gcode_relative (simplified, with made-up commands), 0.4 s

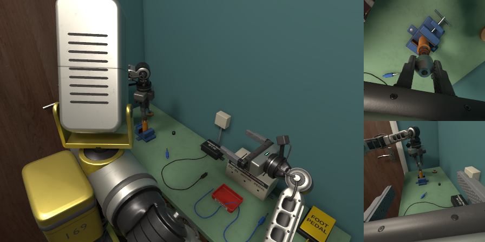R 429 -104 299, 0 100 -7, 99 0 10, 110. L 381 395 154, 2 0 -100, 83 55 2, 29. Base. Camera -71 -407 766, 53 61 -59, 79 -62 6

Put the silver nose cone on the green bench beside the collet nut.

T2 G91 G1 X32.1 Y-53.3 Z29.4 A12.0 B-4.8 C-45.2 S0.0
